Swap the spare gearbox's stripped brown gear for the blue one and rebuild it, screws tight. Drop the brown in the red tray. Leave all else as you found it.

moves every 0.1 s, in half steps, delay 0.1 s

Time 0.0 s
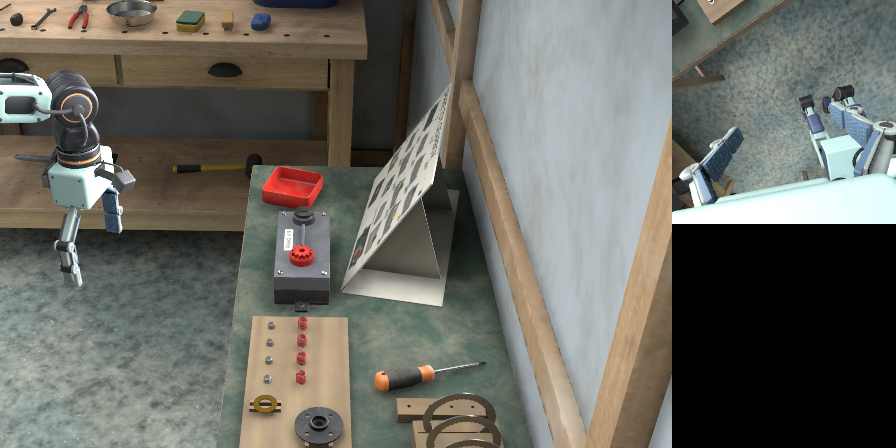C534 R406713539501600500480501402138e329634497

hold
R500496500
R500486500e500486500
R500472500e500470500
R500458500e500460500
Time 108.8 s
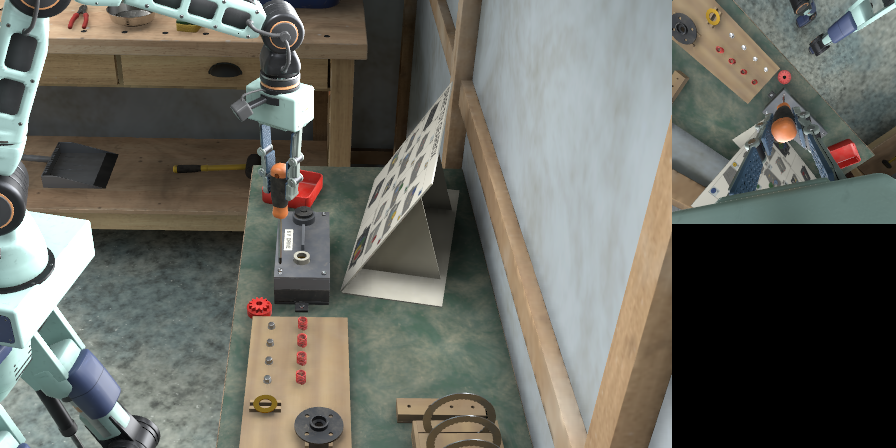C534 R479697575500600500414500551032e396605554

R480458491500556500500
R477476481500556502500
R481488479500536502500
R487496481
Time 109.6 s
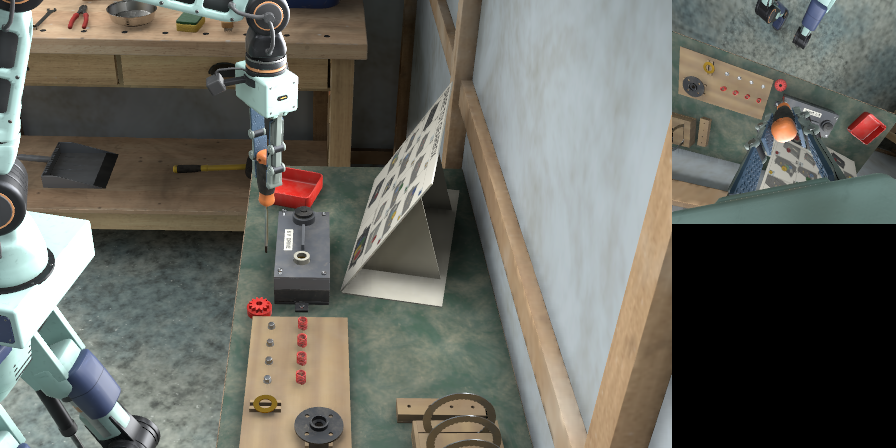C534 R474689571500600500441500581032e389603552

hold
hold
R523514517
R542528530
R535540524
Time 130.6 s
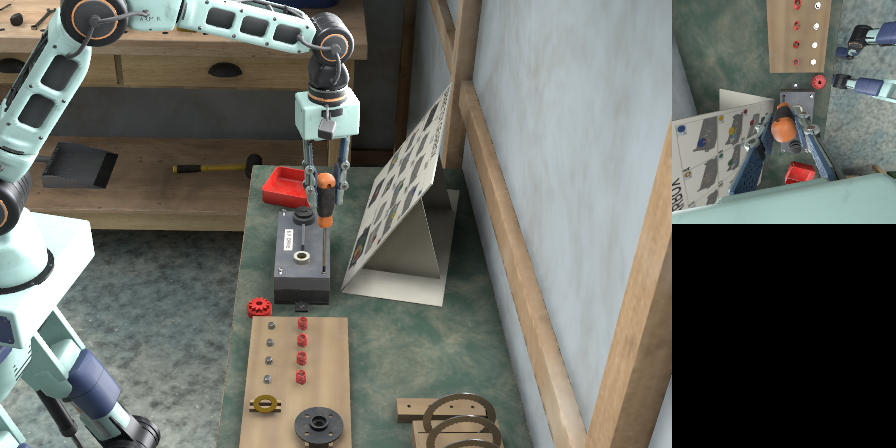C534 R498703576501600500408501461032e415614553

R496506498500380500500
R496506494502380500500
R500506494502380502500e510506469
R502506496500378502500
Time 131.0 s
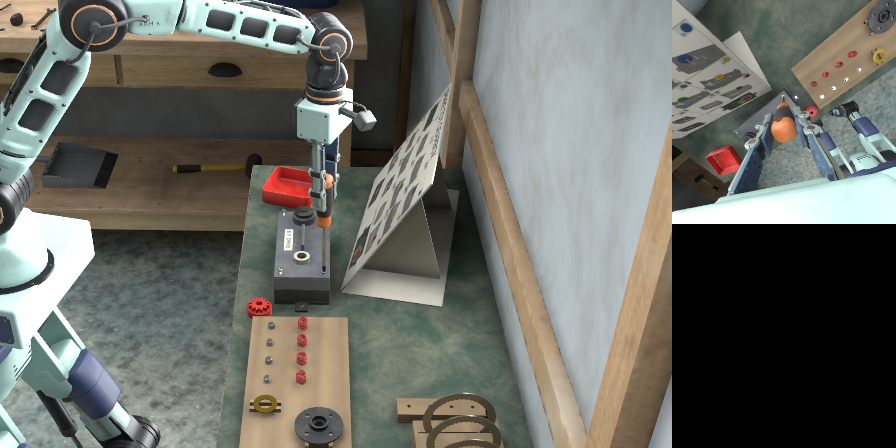C534 R498703575501600500472500404032e415614549

R502506496500380502500
R504506496500382502500
R504506496500378502500
R502506498500378500500
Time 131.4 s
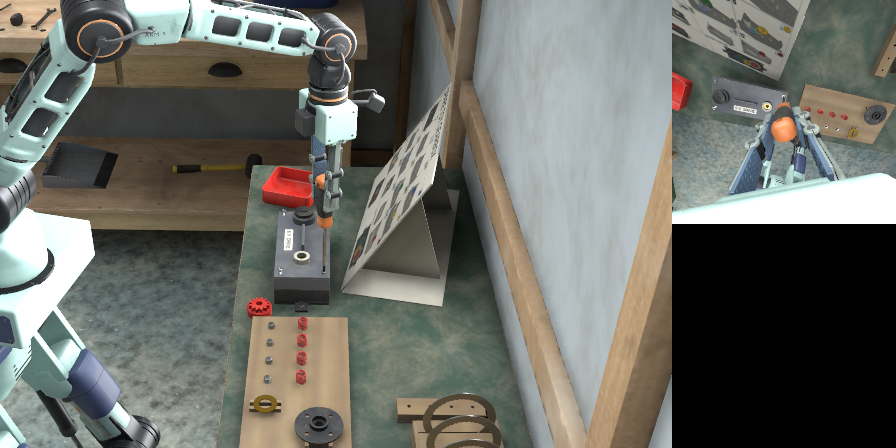C534 R498703575500600500558500419032e418616543

R502506498500380500500
R502506498500378500500
R506506500500378502500e516516467
R506506500500380502500
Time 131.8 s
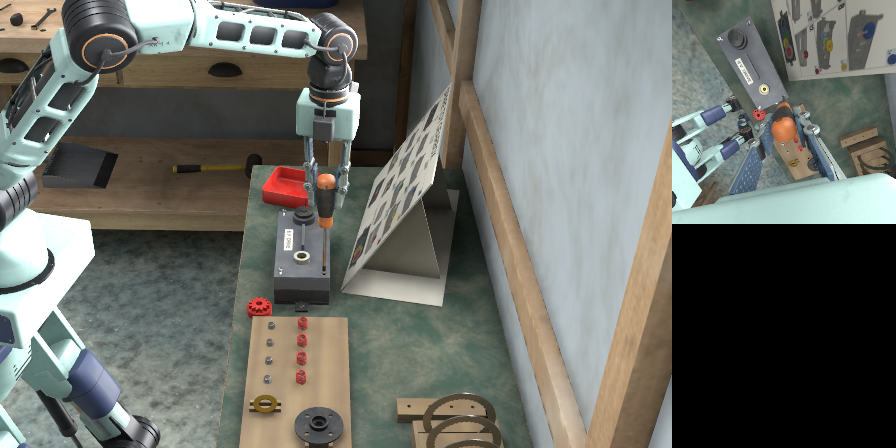C534 R499703575500600500600500495032e420618539

R506506498502380502500
R502506500502380500500
R502504502502386500500
R500498502500428500500
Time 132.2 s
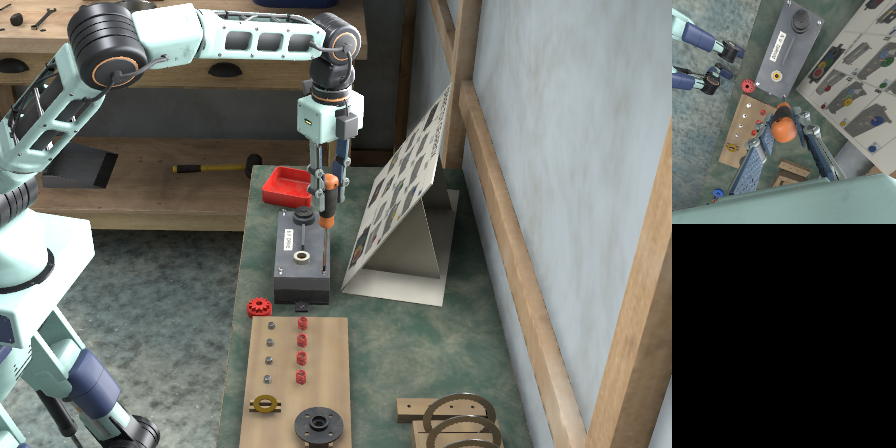C534 R499703575500600500567500574032e423621533

R500490498502482500500
R500490498500542500500
R498494496500590500500
R498500498500610500500
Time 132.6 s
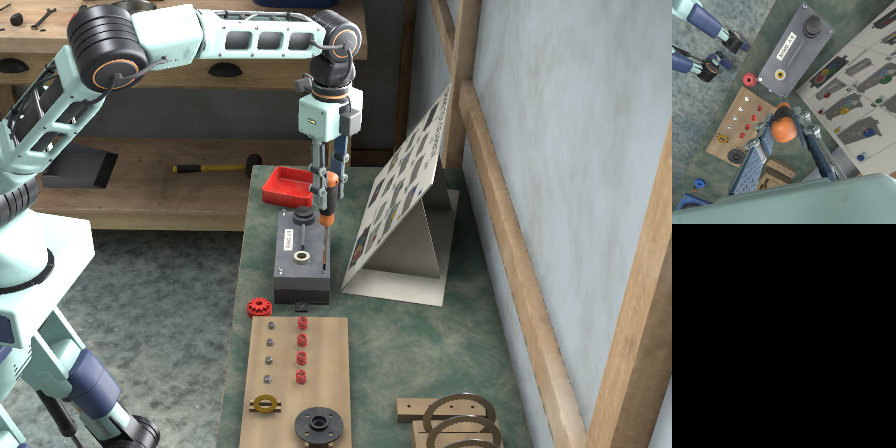C534 R499701575500600500569500572032e423622532

R498498500498612500500
R498498500498614500500e489490521
R498500500498614500500
R496500496500612500500
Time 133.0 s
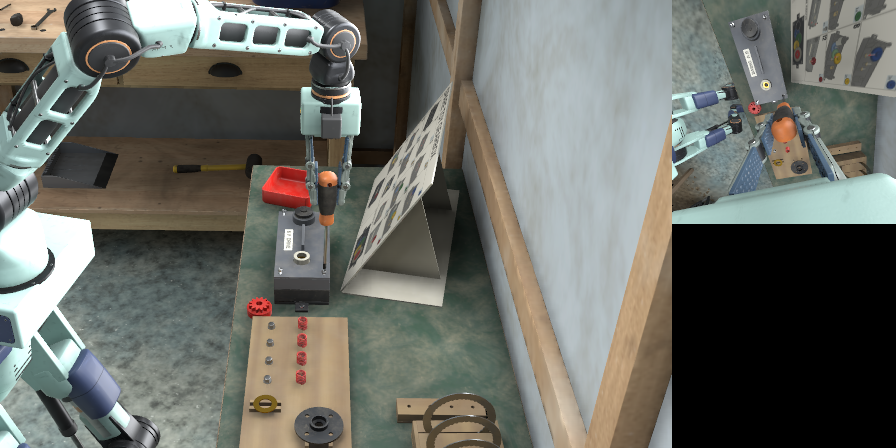C534 R499701574500600500600500495032e421619537

R494500500500614498500
R498498502498614500500
R498498504498614500500
R500500504498614500500
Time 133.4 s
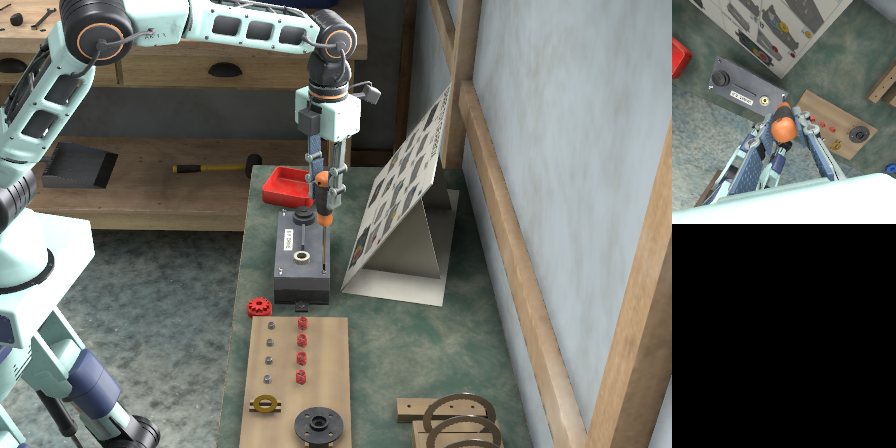C534 R498701575500600500562500421032e418616542

R498500500500614500500
R498500502500614498500
R498500506498614498500
R500498506498612500500
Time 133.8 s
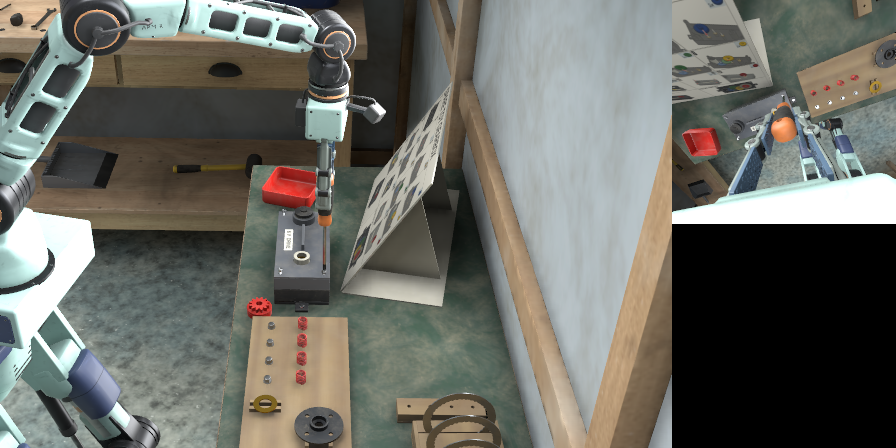C534 R498702575500600500481500402032e416615547

R502498500500612500500
R504500500500614500500e499500512
R502500500500612500500
R502502504498614500500
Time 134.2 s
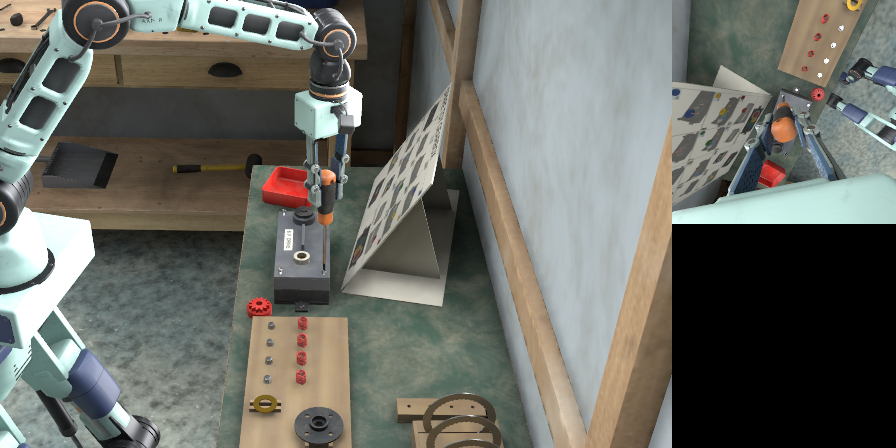C534 R498701576500600500413500450032e416614551

R504500502498612500500
R502500502498614498500
R500502498500606498500
R502500498500566500500
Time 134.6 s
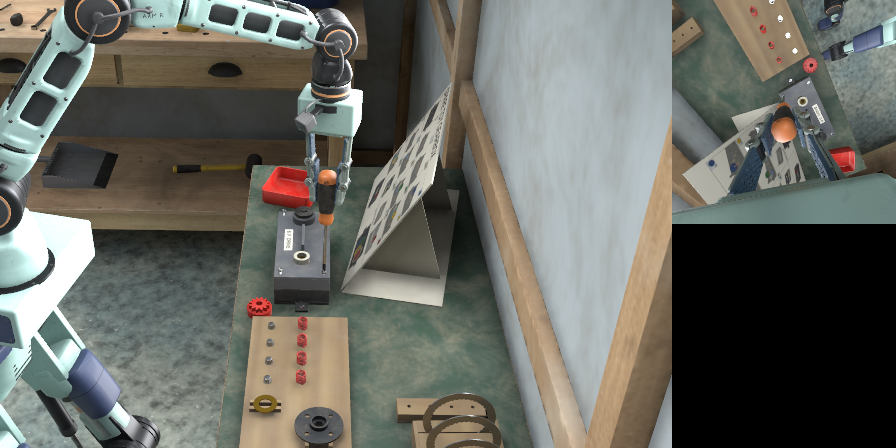C534 R499702576500600500405500531032e415615555

R502500500500524500500
R500500500
R498500500500500500500
hold
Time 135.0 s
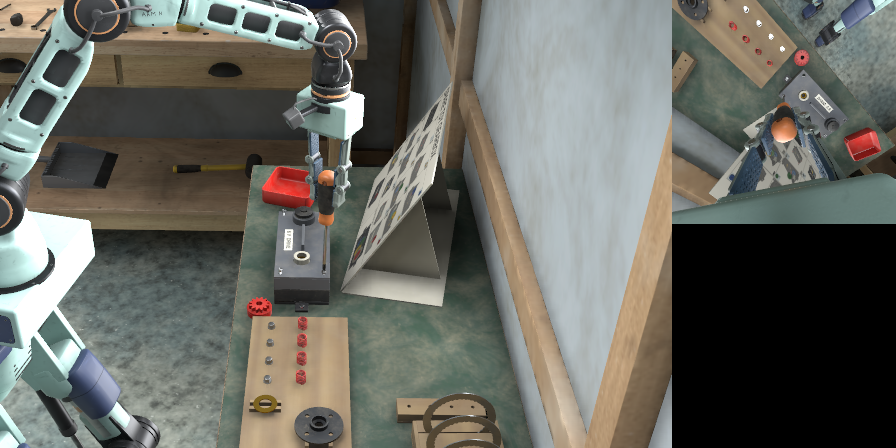C534 R499702576500600500413500549032e415615557

R502506500
R500510500500496500500
R500510500500476500500
R498506500500450500500
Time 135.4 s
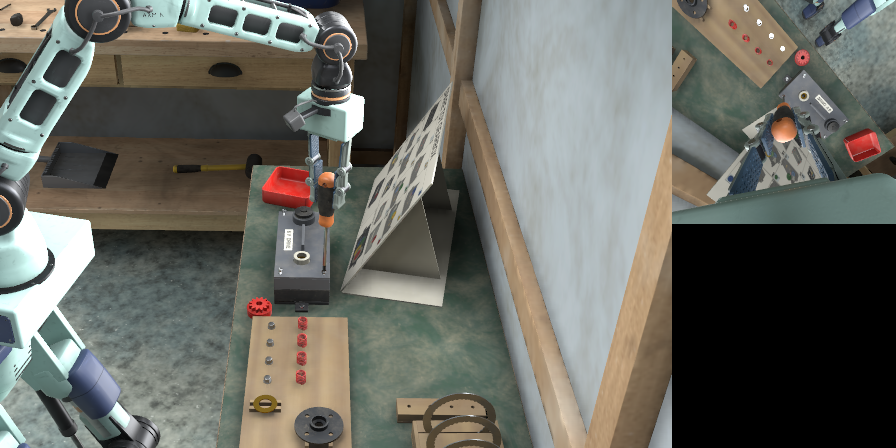C534 R499703576500600500411500547032e415615557

R496506500500418500500
R496506500500392500500
R498506500500382502500
R498506498500380502500
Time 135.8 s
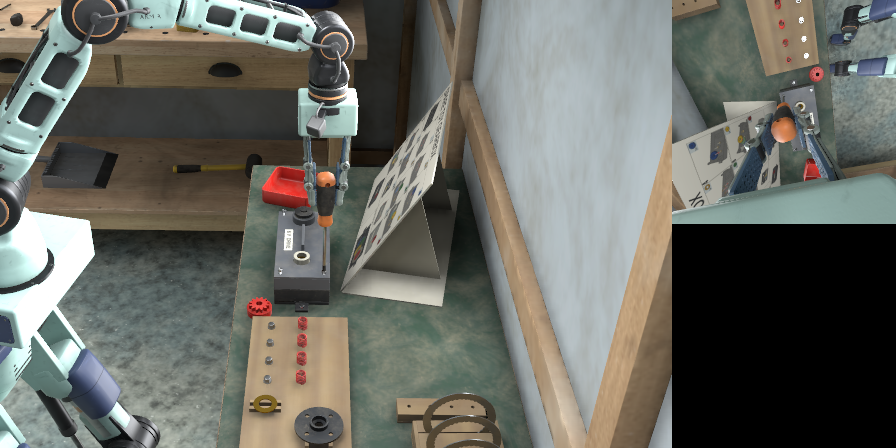C534 R498703576501600500401501483032e415614554

R498506494502378502500e506504470
R500506494502378502500
R500506496500380502500
R498506496500380500500
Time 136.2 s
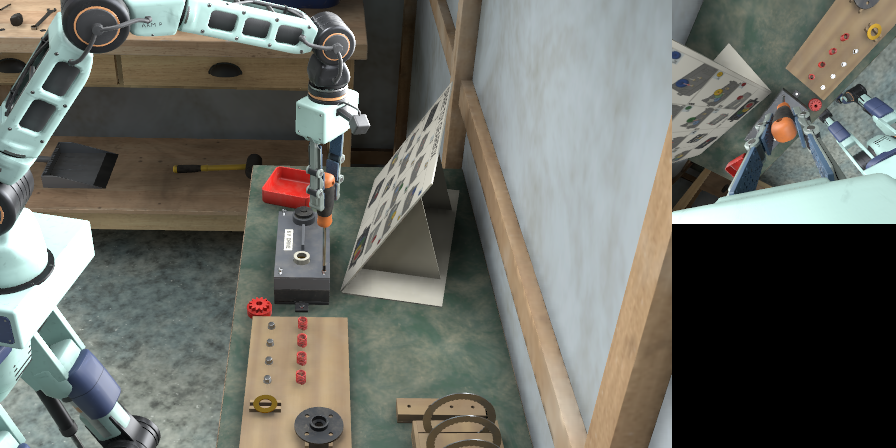C534 R498703576500600500452500412032e416615549

R500506496500380500500
R500506496500378500500
R504506496500380502500
R502506496500378500500
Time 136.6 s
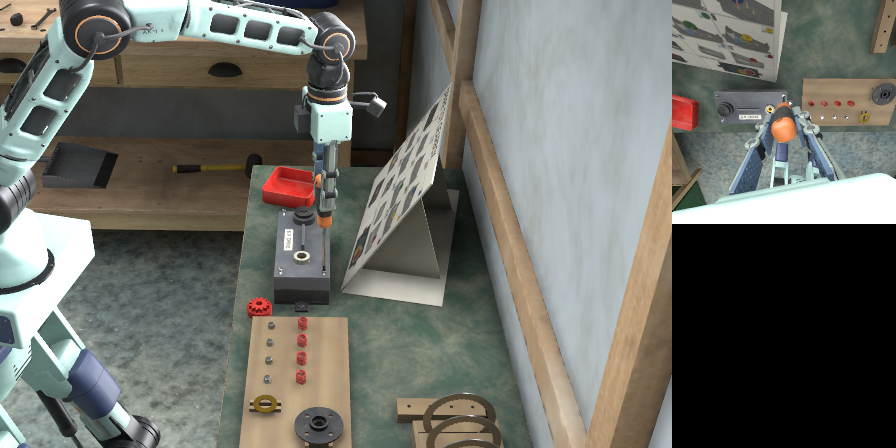C534 R498702575500600500539500408032e417615545

R502506496500380500500e512510469
R502506498500380500500
R506506498500378502500
R506506500500380502500
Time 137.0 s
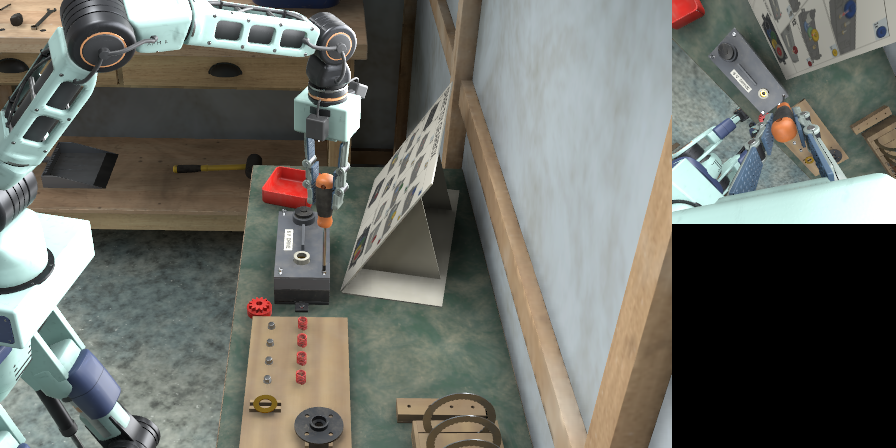C534 R498702575500600500596500472032e419617539

R504506498502380500500
R502506500502380500500
R502506500502378500500
R506506504500386502500
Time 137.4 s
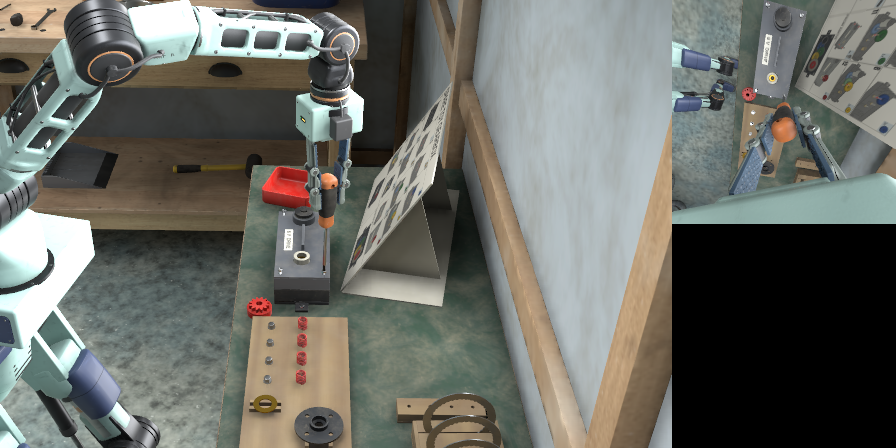C534 R499702575500600500581500558032e422620534

R504498502500430502500
R500490500500482500500
R496490498500542498500
R496494496500590498500e489486513
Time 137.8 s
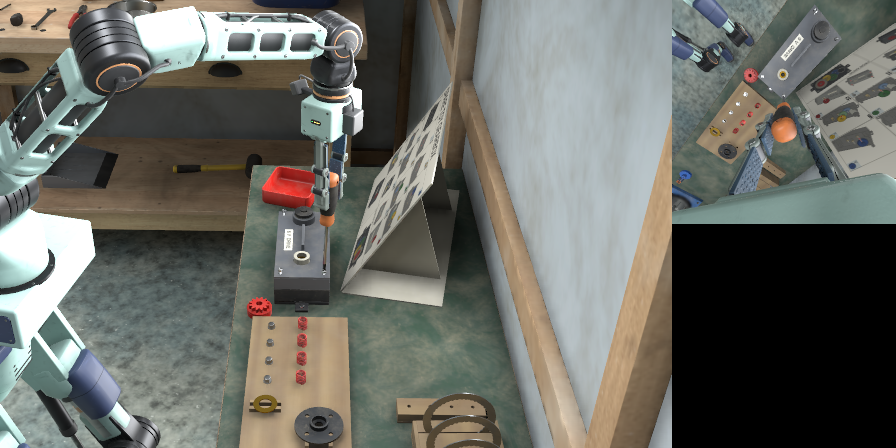C534 R500701575500600500556500583032e424622531

R500498498500610500500
R498500498500612500500
R498500502498612500500
R496500502498612500500
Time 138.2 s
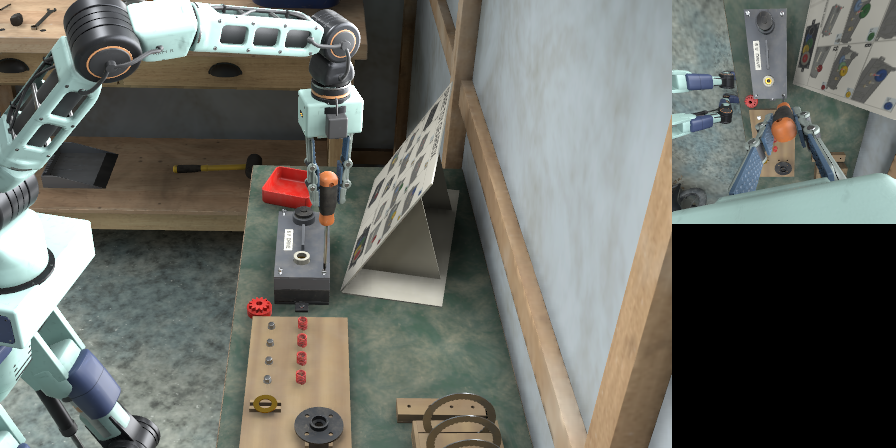C534 R499701574500600500599500516032e421619535

R498498498500612500500
R496498498500612500500
R498498502498614500500
R498500504498612500500
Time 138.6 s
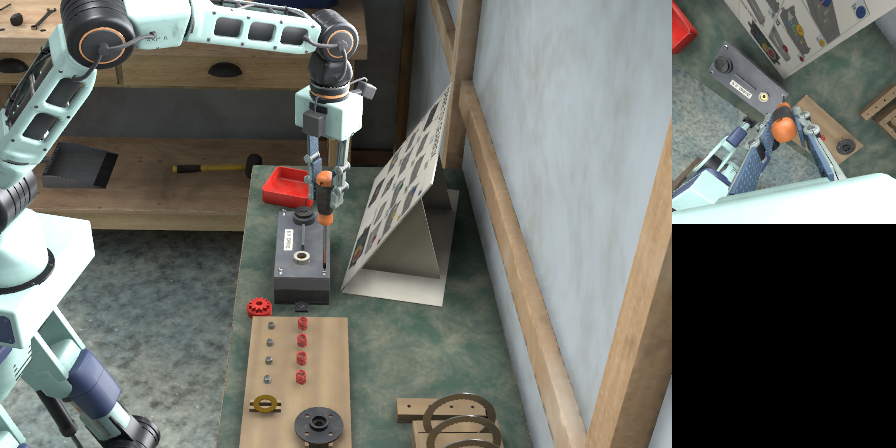C534 R498701574500600500577500437032e419617540

R496500504498614498500
R494500500500614498500
R500500502500614500500
R502498502500614500500e501500514
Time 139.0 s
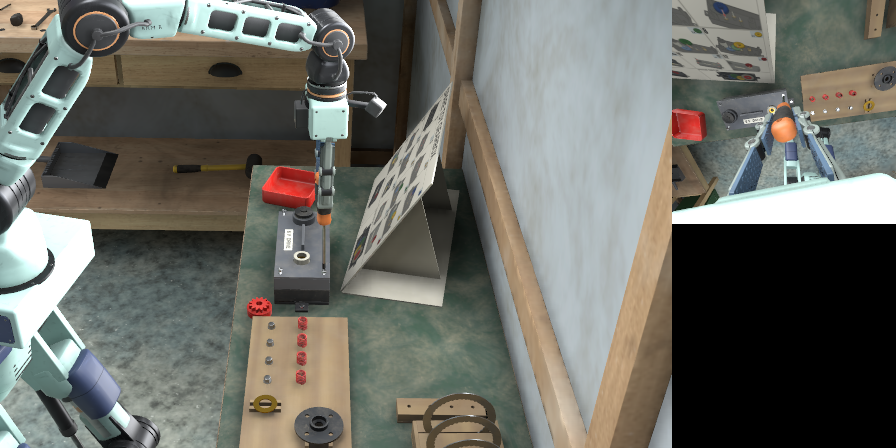C534 R498701575500600500502500400032e416615546

R502500506498612500500
R502500506498614500500
R500500502500614498500
R500500500500614498500
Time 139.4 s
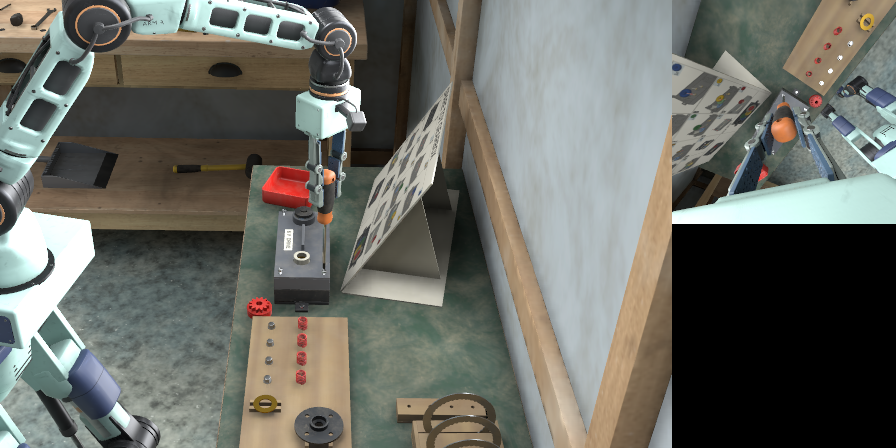C534 R498701576500600500426500433032e416615550

R502498498500612500500
R506500502498612500500
R504502502498614500500
R504502502498606500500
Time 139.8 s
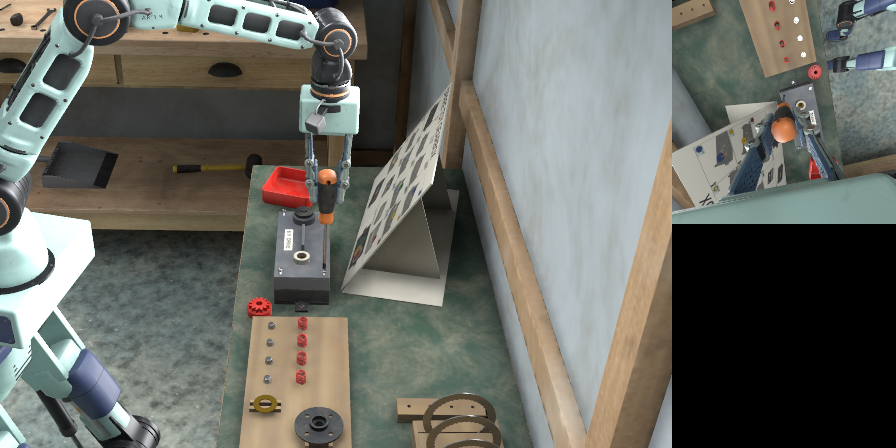C534 R499701576500600500401500511032e415615554

R504500498500566500500
R502500500500526500500
hold
hold
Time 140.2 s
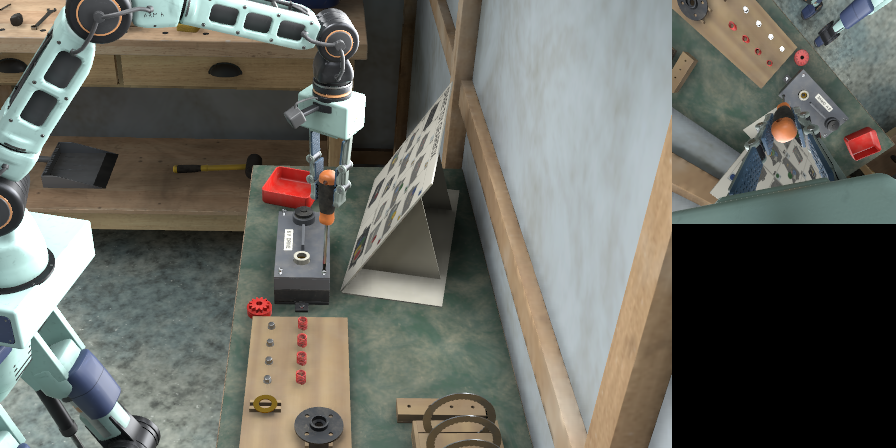C534 R499701576500600500413500550032e415615557

R500506500
R498512500500496500500
R498510500500476500500
R498508500500448500500
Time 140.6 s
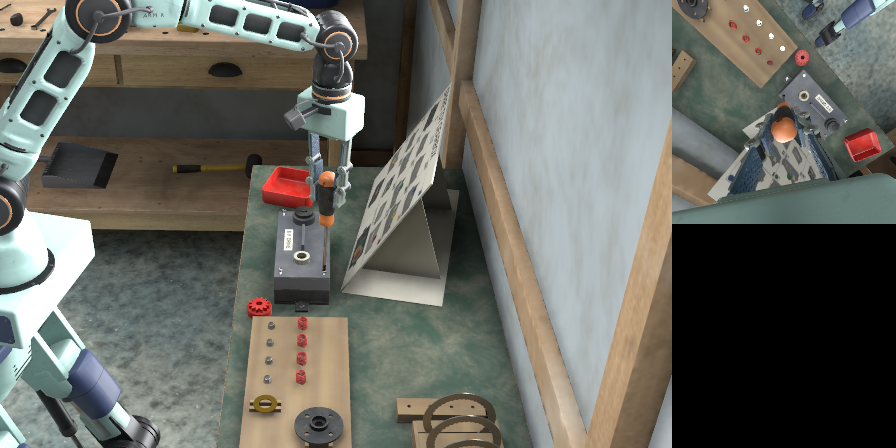C534 R499702576500600500412500547032e415615557

R496508500500416500500
R494508498502392500500
R498508496502384502500
R498508498500380502500e509504472
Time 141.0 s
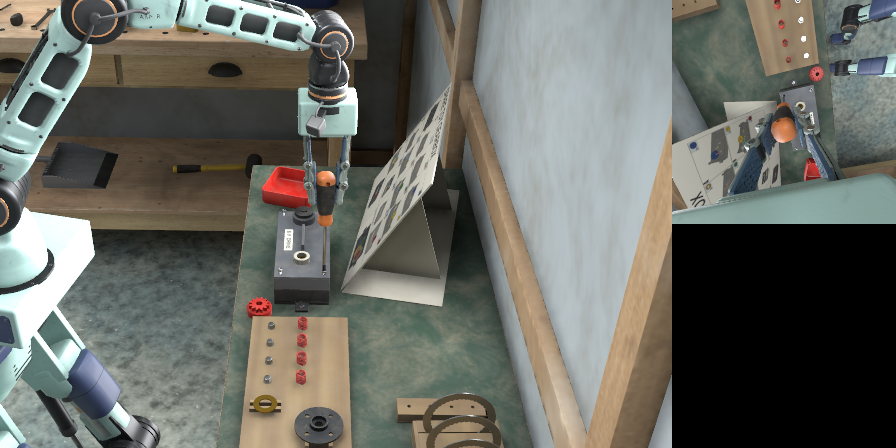C534 R498702576501600500402501483032e415614554

R498508498500380502500
R496508496500378500500
R500508496500380502500
R500508496500380502500
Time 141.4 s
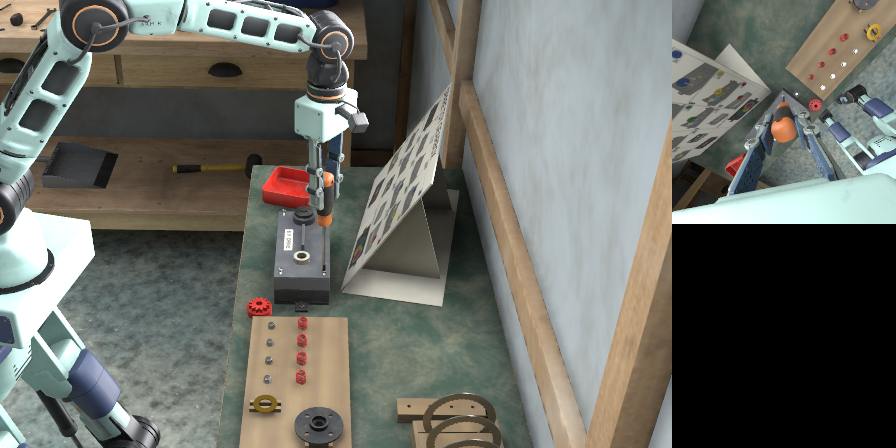C534 R498702576501600500452500412032e416615549

R500508496500380502500
R498508494500378500500
R502508496500378502500
R504508496500380502500
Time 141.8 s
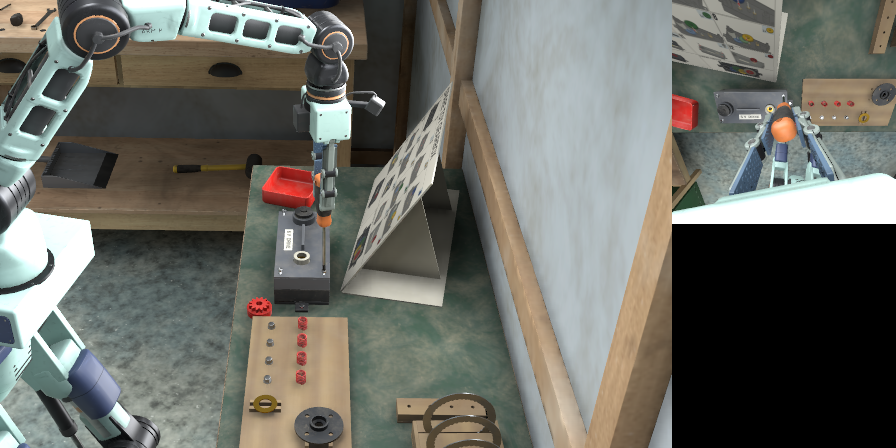C534 R498702575501600500539500408032e417615544

R504508496500380502500
R504508494502378500500e514512467
R504508498500380500500e516516467
R506508500500380502500e517516471
